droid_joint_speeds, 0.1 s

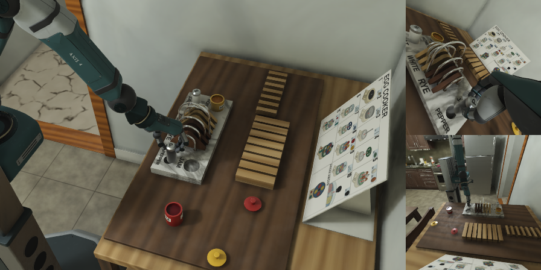R joints 70 24 129 -10 -1, 239 -447 109, -1 0 -100, 35 -94 0, 24, tips 15 27 124, 21 66 125, 4 66 125. Torso joints 715. Base. Camera -528 -807 1066, 64 22 -73, 32 -95 0

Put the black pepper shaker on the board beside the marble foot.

[-0.02, 0.00, 0.08, -0.10, 0.00, 0.90, 0.000, 0.000, 0.000, 0.000, 0.000, 0.000, 0.000, 0.000, 0.000, 0.000, 0.000, 0.000, 0.00]
